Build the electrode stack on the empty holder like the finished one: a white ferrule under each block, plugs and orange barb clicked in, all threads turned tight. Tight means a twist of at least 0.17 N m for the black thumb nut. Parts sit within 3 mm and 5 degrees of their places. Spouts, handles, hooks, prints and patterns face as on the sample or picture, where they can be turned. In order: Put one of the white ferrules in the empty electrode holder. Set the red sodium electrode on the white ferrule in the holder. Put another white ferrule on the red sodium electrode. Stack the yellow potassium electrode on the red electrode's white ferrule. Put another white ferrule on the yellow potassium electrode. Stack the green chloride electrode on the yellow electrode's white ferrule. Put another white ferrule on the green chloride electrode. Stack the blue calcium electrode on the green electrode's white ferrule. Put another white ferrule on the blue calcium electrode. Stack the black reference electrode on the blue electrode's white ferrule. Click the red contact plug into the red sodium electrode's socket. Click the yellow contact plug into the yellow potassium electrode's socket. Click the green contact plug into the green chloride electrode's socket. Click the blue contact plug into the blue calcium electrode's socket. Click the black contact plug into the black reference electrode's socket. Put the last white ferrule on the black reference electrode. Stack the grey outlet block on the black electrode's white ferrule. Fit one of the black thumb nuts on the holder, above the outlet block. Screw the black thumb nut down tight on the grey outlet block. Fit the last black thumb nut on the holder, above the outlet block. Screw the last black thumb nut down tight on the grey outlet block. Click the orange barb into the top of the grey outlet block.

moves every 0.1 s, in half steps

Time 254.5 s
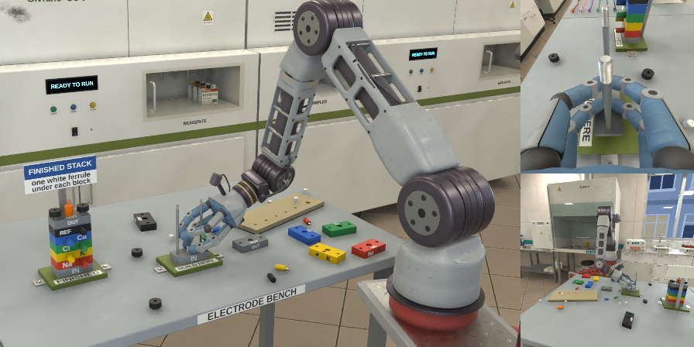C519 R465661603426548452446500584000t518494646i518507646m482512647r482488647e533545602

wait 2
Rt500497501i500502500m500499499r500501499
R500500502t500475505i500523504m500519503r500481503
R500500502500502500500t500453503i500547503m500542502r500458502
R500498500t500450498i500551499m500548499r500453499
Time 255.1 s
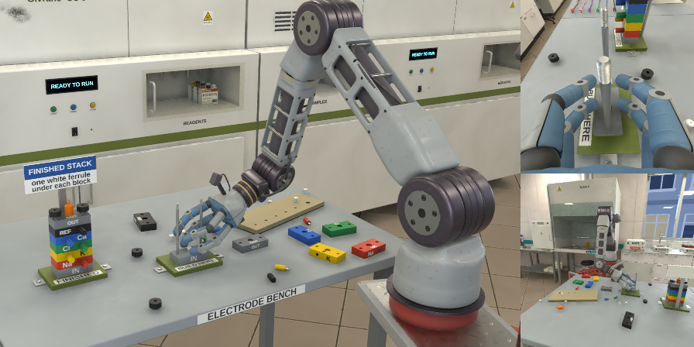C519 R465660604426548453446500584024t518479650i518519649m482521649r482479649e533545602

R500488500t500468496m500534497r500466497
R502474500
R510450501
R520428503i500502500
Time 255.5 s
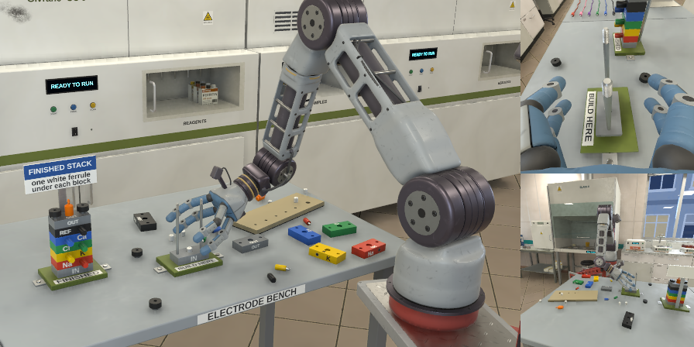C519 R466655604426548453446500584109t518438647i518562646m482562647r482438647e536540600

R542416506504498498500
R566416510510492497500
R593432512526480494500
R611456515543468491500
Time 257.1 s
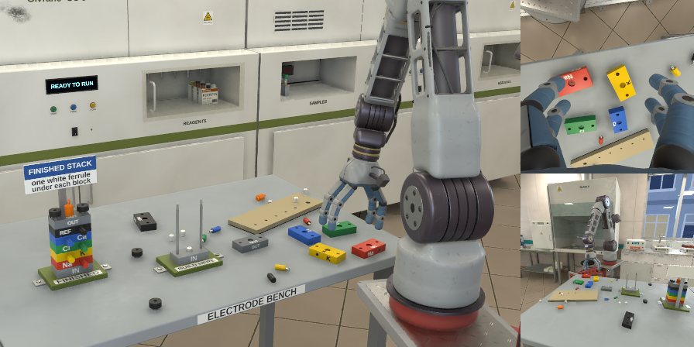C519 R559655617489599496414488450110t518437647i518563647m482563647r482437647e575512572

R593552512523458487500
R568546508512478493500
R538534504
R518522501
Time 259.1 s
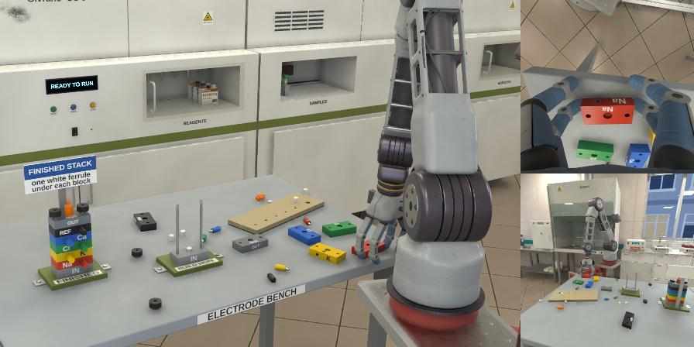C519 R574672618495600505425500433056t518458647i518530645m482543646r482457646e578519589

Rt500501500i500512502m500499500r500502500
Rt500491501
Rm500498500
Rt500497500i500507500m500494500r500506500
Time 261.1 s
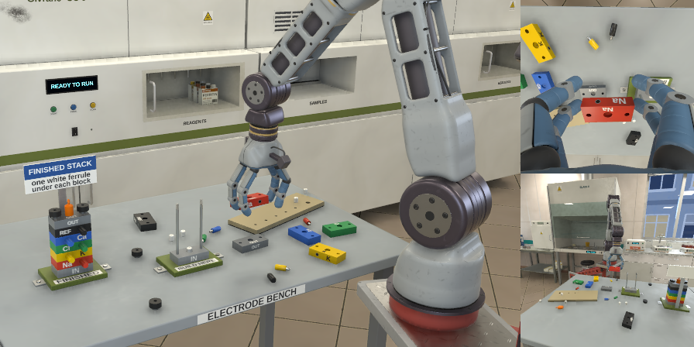C519 R500637603497600506418501443064t518460646i518540646m482544647r482457647e555511556

R373454474
R375460475500504502500m500482497r500518498
R401482480m500481497
R435506486m500481497r500519497
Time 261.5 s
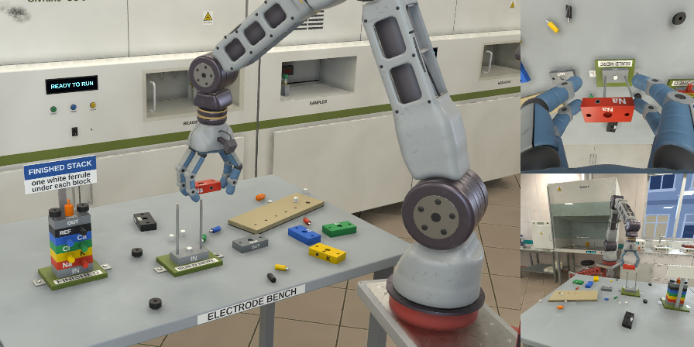C519 R477629598497600506416501445064t518460646i518540646m482543647r482457647e545514556

R468518494m500480497r500520497
R486516497
R498510500m500479497r500521497
hold
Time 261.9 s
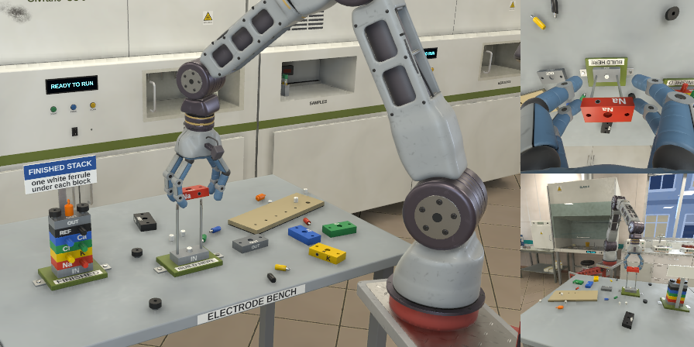C519 R470632597497600506416500445064t518460646i518540646m482543647r482457647e541516557

Rm500478497r500522497
hold
Rm500477496r500523496
Rm500476496r500524496
R500502500506500502500
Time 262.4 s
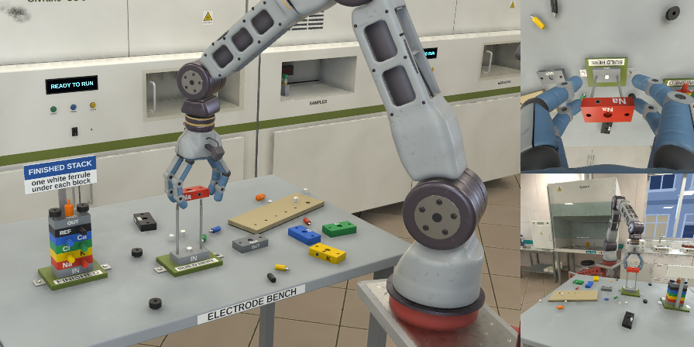C519 R470632597496600506416500445064t518460646i518540646m482543646r482457647e541516557

R502510502517502511500m500475496r500525496
R504514500521502513500
R502514498513500509500m500474495r500526495
R500512500
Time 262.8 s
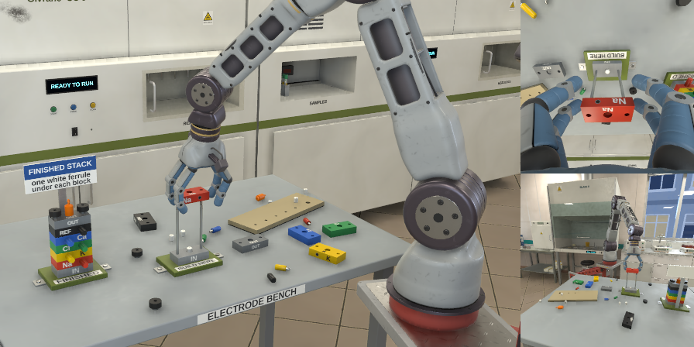C519 R471635597489598517416500445064t518460646i518540646m482543646r482457646e543515555

R500514500m500473495r500527495
R500518500
R500528500m500472495r500528495
R500540500m500471495
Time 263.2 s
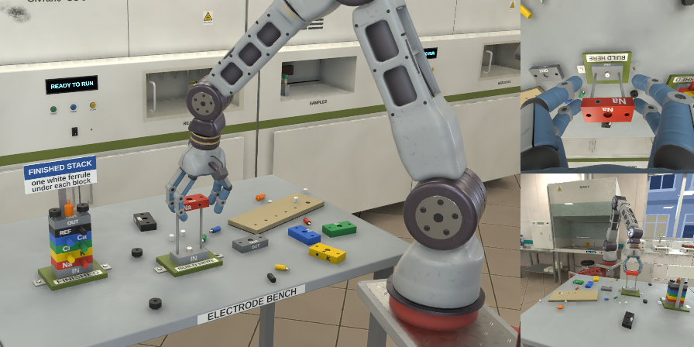C519 R471640597489598517416500445064t518460646i518540646m482543646r482457646e540516556

R500556500r500529495
R500566500
R500566500m500470494r500530494
R500560500m500469494
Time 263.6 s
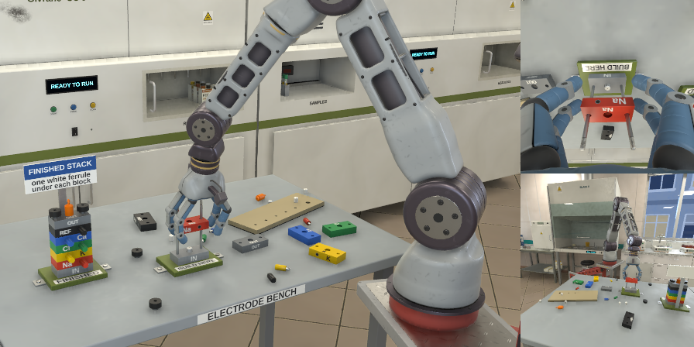C519 R471653597490598517416501445064t518460646i518540646m482543646r482457646e533520559

R502554500r500531494
R502546500m500468494
R500536500r500532493
R498528500m500467493
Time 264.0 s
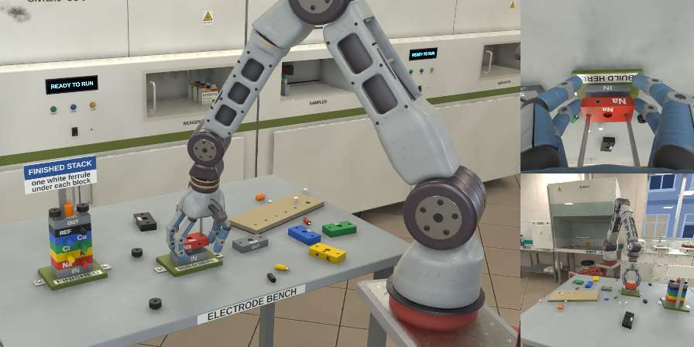C519 R471662597489598517416500446064t518460646i518540646m482543646r482457646e527525562

R500522500r500533493
R500514500
Rm500466493r500534493
hold
Rm500465492r500535492
hold
Rt500496500i500504500m500468493r500532493
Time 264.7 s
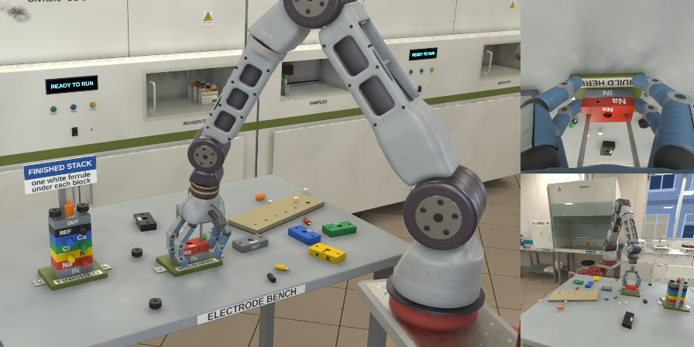C519 R471665597489598517416500445064t518460646i518540646m482543646r482457646e525526563

Rt500493500i500507500m500471495r500529495
R500500500500502500500t500490500i500510500m500475497r500525497
Rt500489500i500511500m500480498r500520498
Rm500482499r500518499
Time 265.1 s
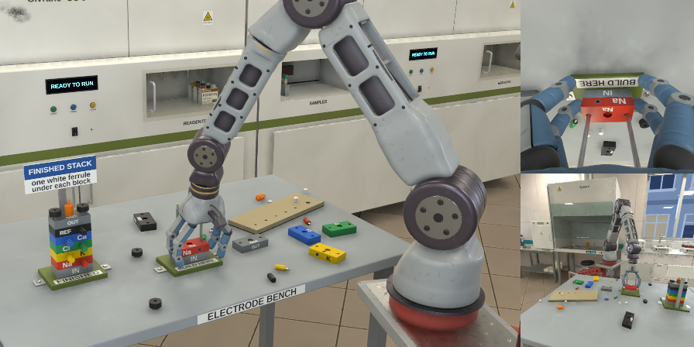C519 R471665597490598517416500446084t518450647i518550646m482543647r482457647e525526563

Rm500484499r500516499
R500496500t500499500m500486500r500514500
R500484500m500488500r500512500
R500464500m500490500r500510500
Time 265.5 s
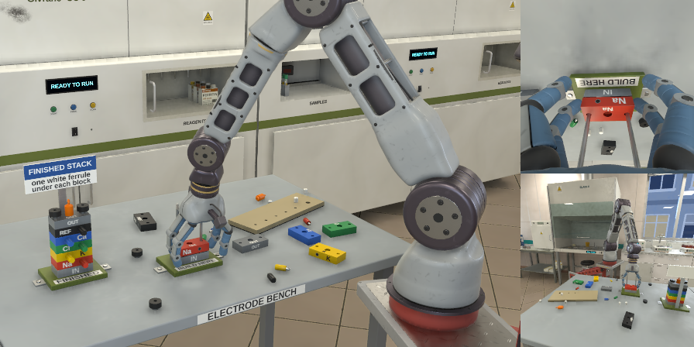C519 R471664597490598517416501446092t518446647i518554646m482544647r482456647e526526563

R498436504m500492500r500508500
R498430504m500494500r500506500
R498456502m500496500r500504500
R498486502m500498500r500503500
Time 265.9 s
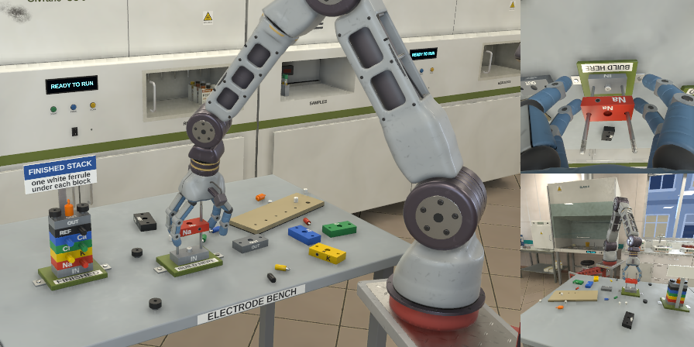C519 R470652597490598517416500446092t518446647i518554646m482544648r482456648e533520560

Rm500499500r500501500
Rm500501500r500499500
Rm500503499r500497499
R500492502t500506500i500497500m500499499r500501499
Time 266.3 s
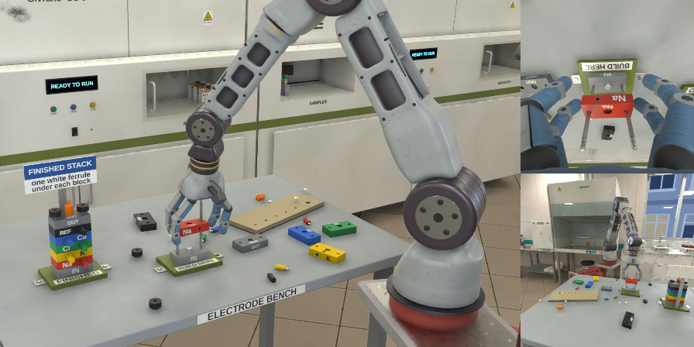C519 R470652598490598517416500446092t518446647i518554646m482545648r482454648e533520560

R493452514498506500500t500509500i500494500m500501499r500499499
R486410529498514498500t500511500i500491500
R473414550494524496500t500511500i500489500m500502500r500498500
R464450570492532496500t500508500i500489500
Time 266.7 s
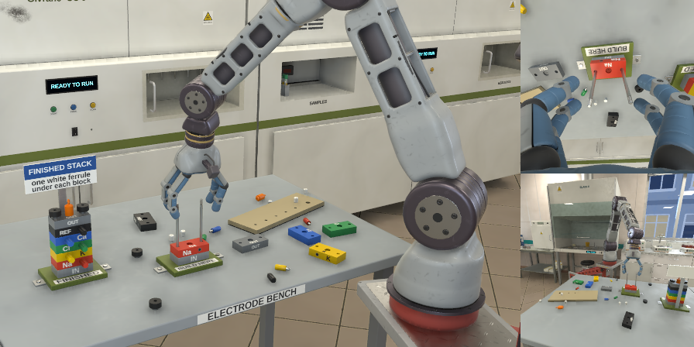C519 R468640602491598517412501452075t518456647i518547646m482546647r482454647e537518559

R455502587488538495500t500507500i500488500
R452540593486540495500t500507500i500488500
R452578593484538497500t500509500i500488500
R461592582484536499500t500510500i500489500
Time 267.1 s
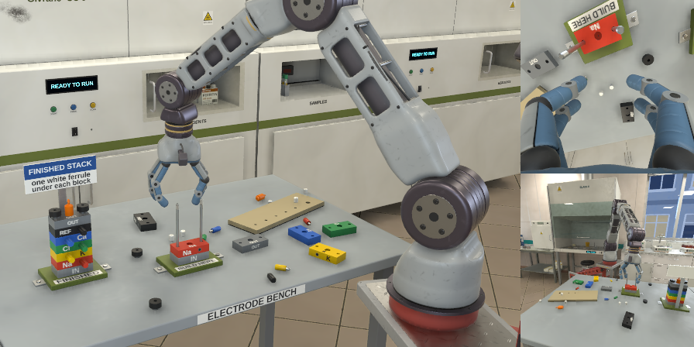C519 R458644622499600507402501481048t518468647i518531646m482547647r482453647e524531574

R473598556486528499500t500502500i500497500m500495500r500505500
R484588531492516500500t500509497i500488496m500481498r500519498
R493564514t500503500i500498500m500498500r500502500
R498540506500502502500t500503501i500499501m500500501r500500501
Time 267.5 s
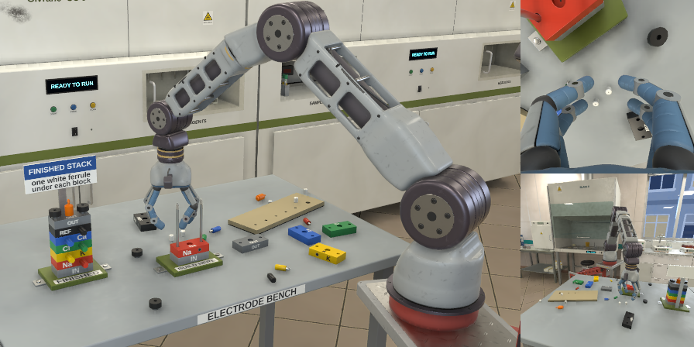C519 R453661630501600500400501494030t518476645i518522645m482537646r482463646e515545585

R500518500m500501500r500499500
Rm500494500r500506500
R500500500m500490500r500510500
Rm500489500r500511500
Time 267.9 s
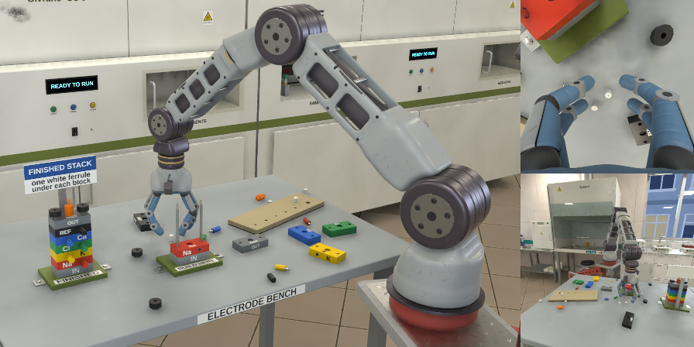C519 R453664630500600500400500495032t518476647i518524646m482535647r482465647e514546585

Rm500489500r500511500
Rt500509497i500487496m500489497r500511497
R500506500t500504500i500497500m500499500r500501500
R500518500500498500500t500504500i500497501m500499500r500501500
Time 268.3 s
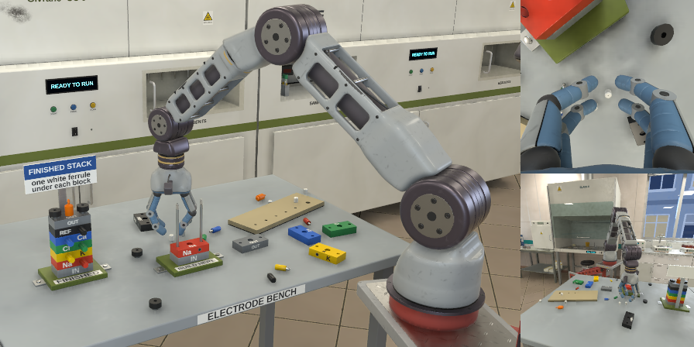C519 R453665630500600500400500495019t518482646i518517645m482523645r482477645e514546585

R498528500t500502501i500499502m500498501r500502501
R500526500t500504500i500497500
R500520500t500505500i500495500m500496500r500504500
R500512500t500505500i500495500m500496500r500504500
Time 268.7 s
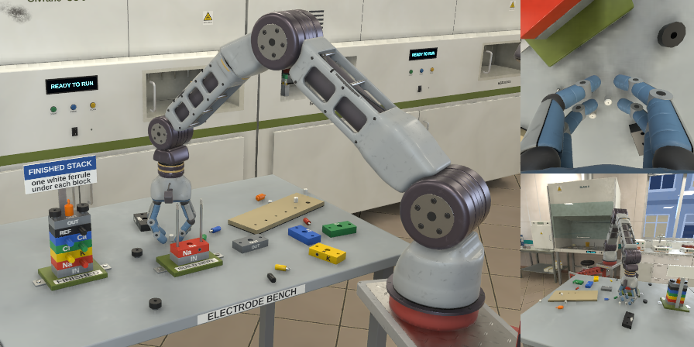C519 R453670630500600500400500494015t518485646i518516646m482521646r482478646e512549586

R500508500t500504500i500496500m500496500r500504500
Rt500505500i500495500m500496500r500504500
Rt500505500i500495500m500496500r500504500
Rt500505500i500495500m500496500r500504500
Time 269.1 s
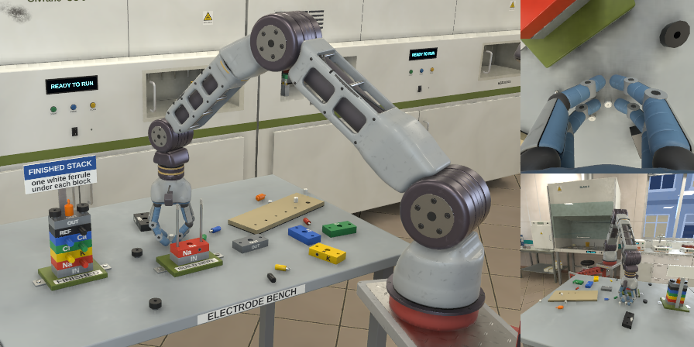C519 R453671630500600500400500494005t518491646i518511647m482517646r482482646e512550587

Rt500504500i500495500m500496500r500504500
Rt500503500i500495500m500496500r500504500
Rm500496500r500504500
Rm500495500r500505500
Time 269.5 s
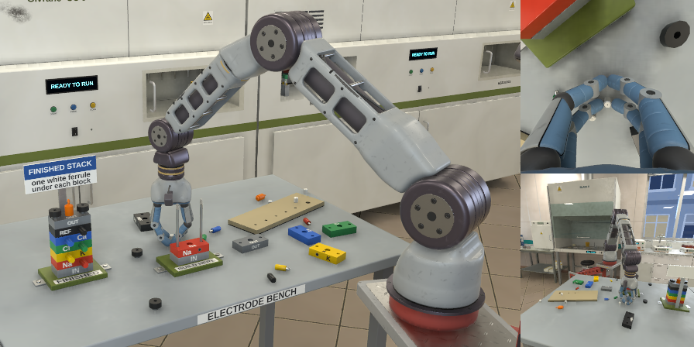C519 R453671630500600500400500494000t518494647i518507648m482513647r482487647e512550587

R500494500t500503499i500495498m500497499r500503499
R500482498t500505498i500493497m500496498r500504498
R502458494
R505428486500502500500i500493497m500496498r500504498
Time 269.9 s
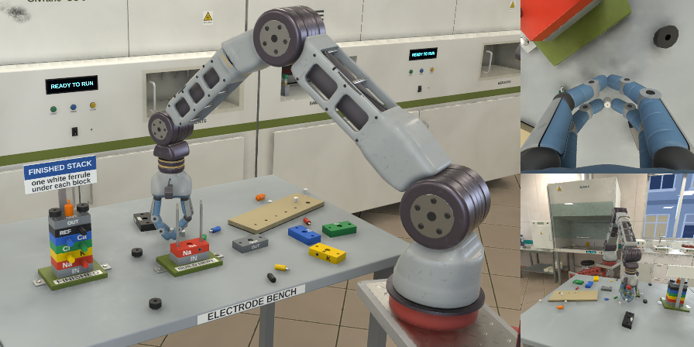C519 R454665629500600500400500494000t518494647i518507647m482512646r482488646e513547585

R512404471500506500500
R519388449500510500500
R526384429500514498500t500504498i500494497
R533390416500514498500
